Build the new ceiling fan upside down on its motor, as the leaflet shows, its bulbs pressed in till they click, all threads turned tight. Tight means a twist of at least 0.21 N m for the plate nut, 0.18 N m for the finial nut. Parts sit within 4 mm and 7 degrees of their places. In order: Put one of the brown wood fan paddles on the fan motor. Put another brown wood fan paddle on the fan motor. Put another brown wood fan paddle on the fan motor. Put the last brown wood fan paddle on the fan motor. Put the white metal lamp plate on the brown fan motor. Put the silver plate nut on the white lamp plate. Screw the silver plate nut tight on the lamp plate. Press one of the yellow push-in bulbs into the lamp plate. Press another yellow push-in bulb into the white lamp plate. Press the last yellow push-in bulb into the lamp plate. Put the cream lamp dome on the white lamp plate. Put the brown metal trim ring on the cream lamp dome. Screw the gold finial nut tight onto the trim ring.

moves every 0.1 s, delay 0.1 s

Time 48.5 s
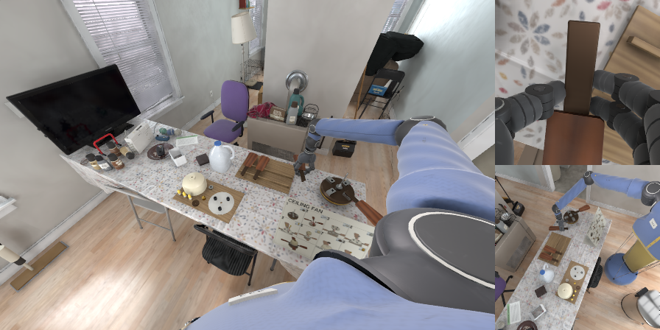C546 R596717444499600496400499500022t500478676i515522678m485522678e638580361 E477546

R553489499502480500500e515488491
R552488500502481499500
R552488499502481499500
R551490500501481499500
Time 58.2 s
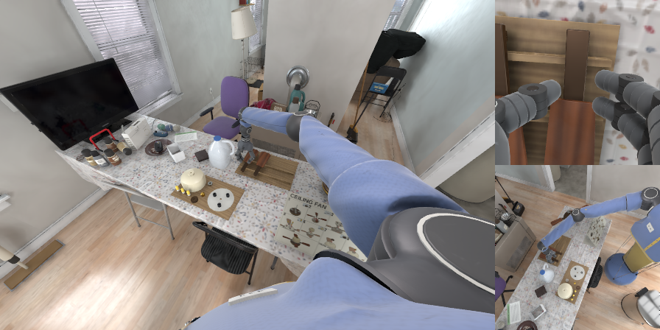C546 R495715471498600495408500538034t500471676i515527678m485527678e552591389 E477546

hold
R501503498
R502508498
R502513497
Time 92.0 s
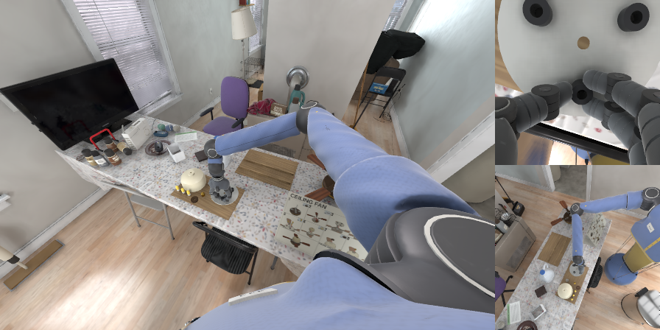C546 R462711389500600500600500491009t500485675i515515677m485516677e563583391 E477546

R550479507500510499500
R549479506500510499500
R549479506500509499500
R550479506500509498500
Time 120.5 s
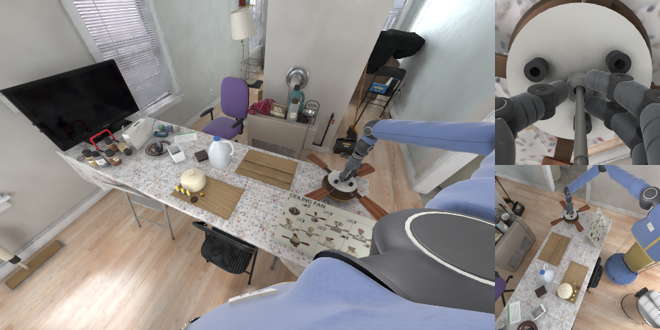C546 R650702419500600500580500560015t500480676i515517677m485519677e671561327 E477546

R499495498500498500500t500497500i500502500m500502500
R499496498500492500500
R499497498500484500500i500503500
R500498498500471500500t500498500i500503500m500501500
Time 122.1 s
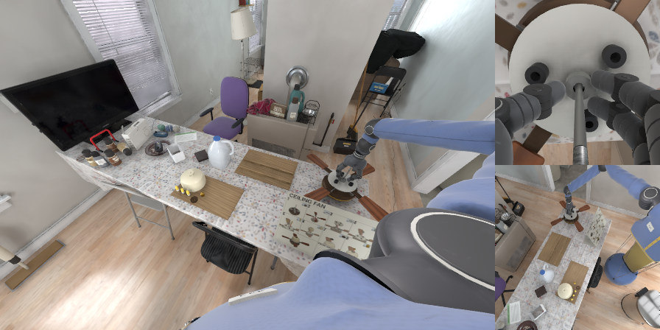C546 R651701419500600499410500545024t500476676i515522678m485522678e671560326 E477546

R500498500500453500500
R499498500500453500500e496500507
R499498500500453500500
R499498500500453500500
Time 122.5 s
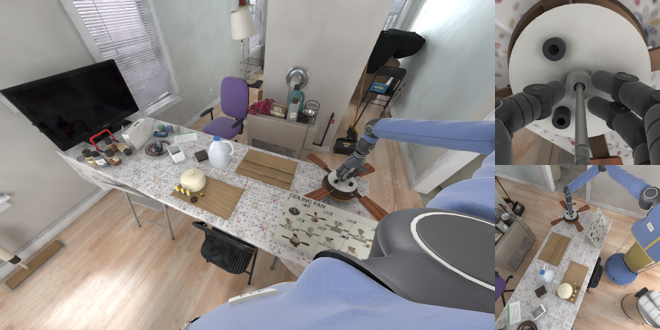C546 R651701419500600500403500475024t500476676i515522678m485522678e670560327 E477546

R499499498500454500500
R499498499501453500500
R499498499501452501500
R498498499500453501500
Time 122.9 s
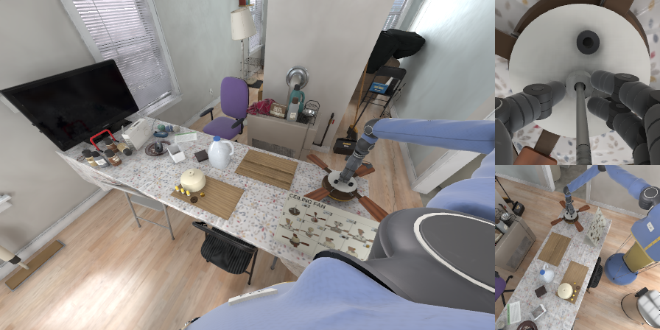C546 R651701420500600500444500417024t500476676i515522678m485522678e670560327 E477546

R498498499500453500500
R498498499500453500500
R498498499500453500500
R498498498501453500500e498499506
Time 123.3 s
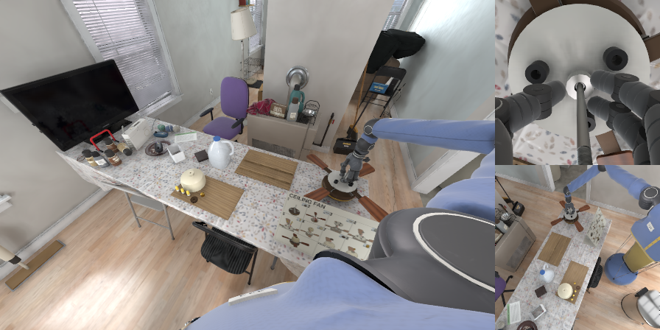C546 R650701420500600500512500401024t500476676i515522678m485522678e670561327 E477546

R498498498501453500500
R499497498500453501500
R499499497500453500500
R499499498500454500500
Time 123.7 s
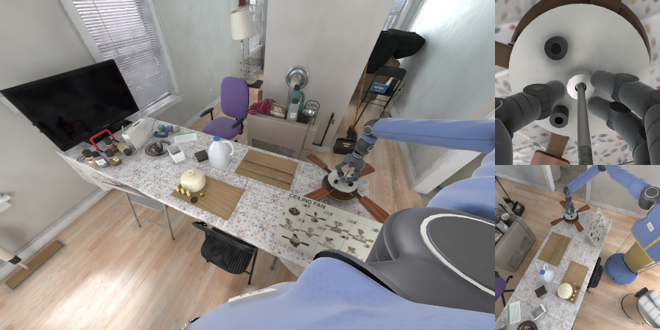C546 R650701420500600500574500433024t500476676i515522678m485522678e670560327 E477546

R499498498500455500500
R499498498500462501500
R499498498500473500500
R499499498500484500500t500504500i500496500m500496500
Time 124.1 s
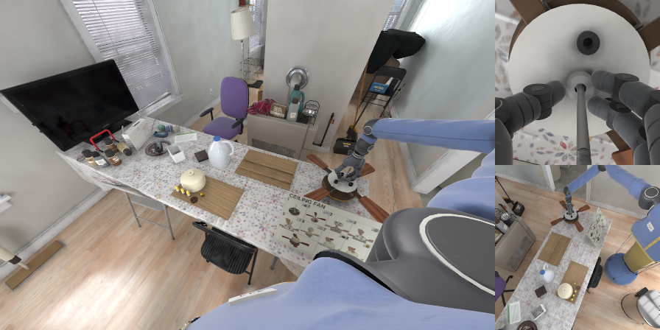C546 R650701419500600500600500492024t500476676i515522678m485522678e670560327 E477546

R499501498500492500500
R500502498t500501500i500500501m500501500
R500501499t500504499i500497499m500497499
R499502499t500509497i500494498m500493498
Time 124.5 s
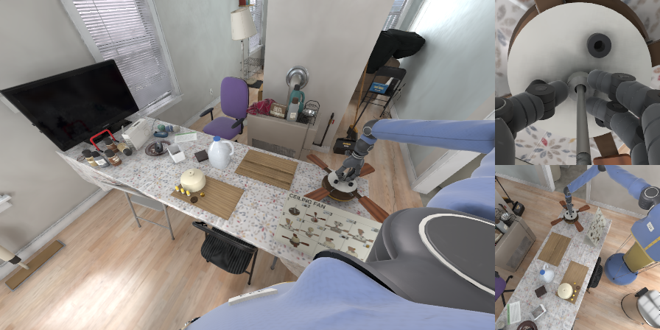C546 R650702419500600500600500508018t500479676i515520678m485519678e670560327 E477546

R499503499500501500500t500504499i500497499m500496499
R499503499500506500500
R499503499500513500500
R499503499500525500500
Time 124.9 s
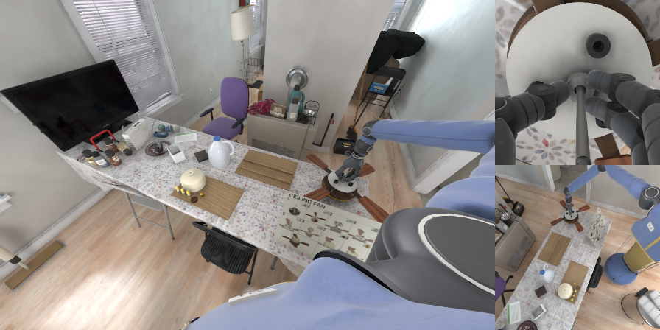C546 R650703420500600500600500504016t500481676i515519677m485519677e670560328 E477546

R499503499500537500500
R499503499500544500500
R500503499500547500500e497501506
R500503499500548500500
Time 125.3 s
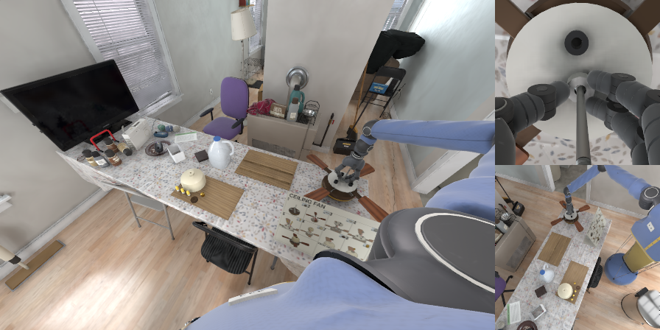C546 R650703420500600500590500456016t500481676i515519677m485519677e670561328 E477546

R499503500500549499500
R499503499500549499500
R499503499500548500500
R500503499500548500500
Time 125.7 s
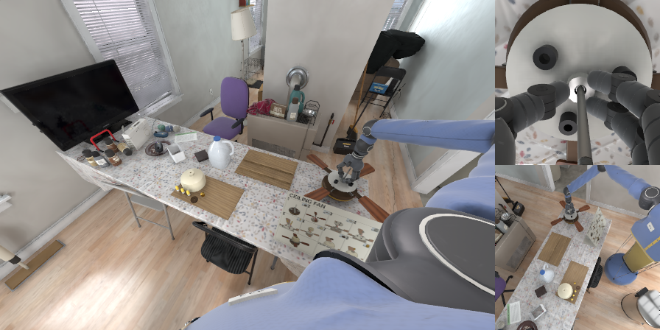C546 R651703420500600500539500408016t500481676i515519677m485519677e670560329 E477546

R500503498500548499500
R499503498500549499500
R499503498500548500500
R499503498500548500500
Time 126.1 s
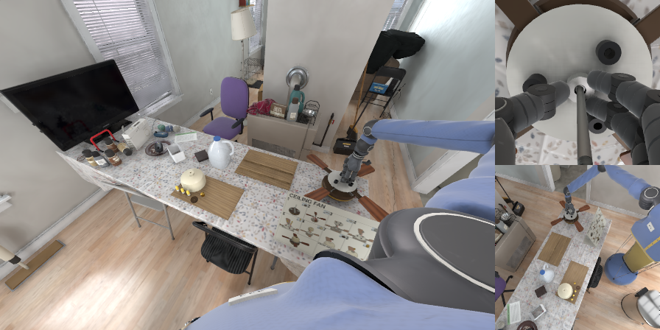C546 R651703420500600500468500405016t500481676i515519677m485519677e670561328 E477546

R499503498500548499500
R499503498500548499500e497501505
R499503498500548500500
R499503498500548500500
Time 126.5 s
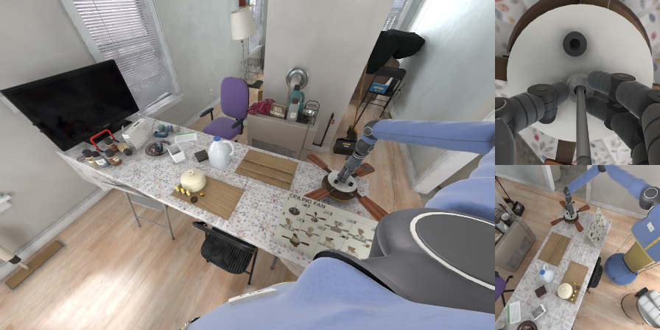C546 R651703420500600500413500450016t500480676i515519677m485519677e670561328 E477546

R498503498500548499500
R498503498500548499500
R498503498500548500500
R499503498500549500500
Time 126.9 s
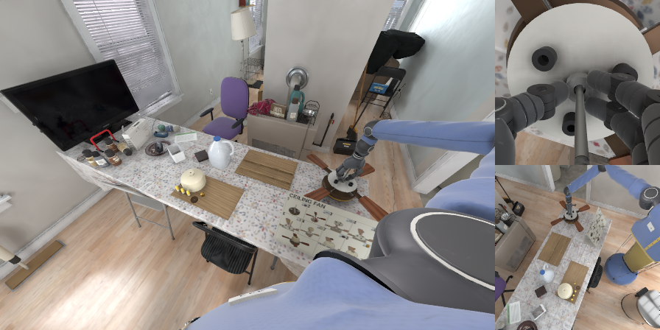C546 R651703420500600500402500519016t500480676i515518677m485519677e670561328 E477546

R499503499500549500500
R498503499500548500500
R498503499500548499500i500500501m500497500
R498503498500549499500e497501506
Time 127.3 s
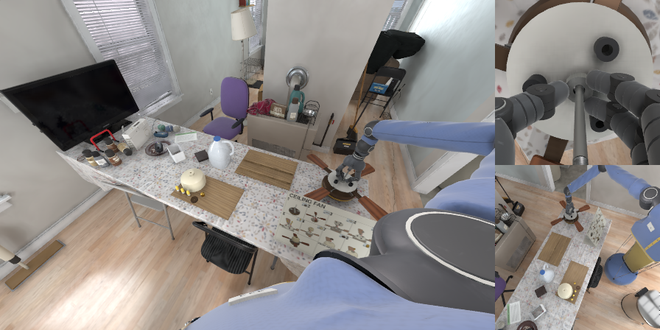C546 R651703419500600500439500579016t500480676i515518677m485518677e671562327 E477546

R498503499500548500500
R498503499500548500500
R498503498500548500500
R498503499500548500500
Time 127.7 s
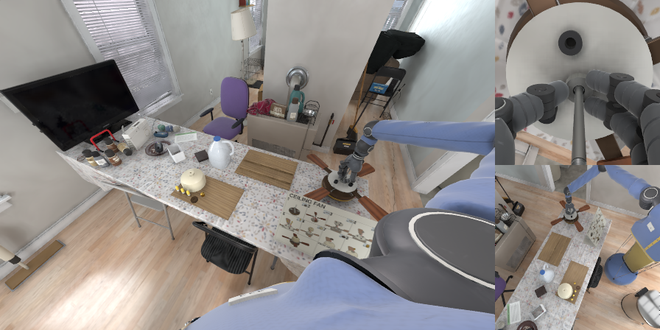C546 R651703419500600500506500600016t500479676i515518677m485518677e671561328 E477546

R498503499500547500500
R498503499500542499500
R498503499500532499500
R499503498500521500500
